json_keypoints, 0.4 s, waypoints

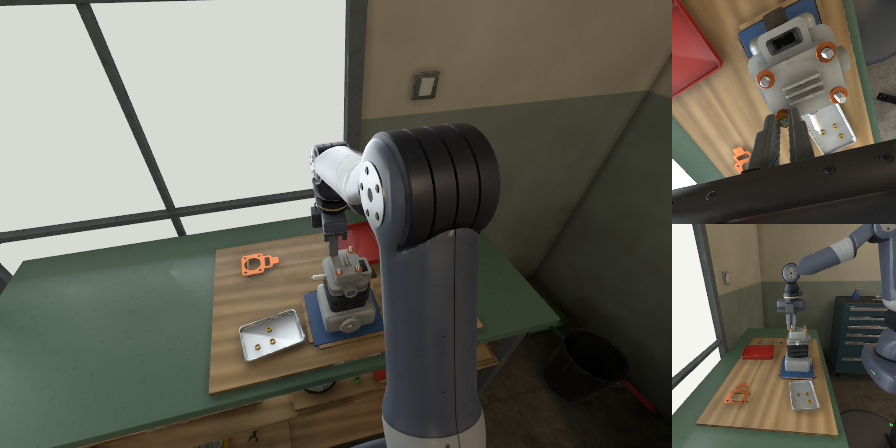R 528 16 236, -1 0 -100, -99 12 1, 12. Base. Camera 23 133 758, 73 -18 -65, -24 -97 0
{"arm": {"points": [528.8, 15.8, 356.4, 543.6, 13.6, 236.2, 511.8, 17.4, 236.5]}, "base": [0.0, 0.0, 0.000]}

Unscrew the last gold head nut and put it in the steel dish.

{"arm": {"points": [528.9, 15.1, 360.4, 539.9, -4.6, 240.2, 515.5, 35.6, 240.6]}, "base": [-0.3, 0.3, 0.000]}
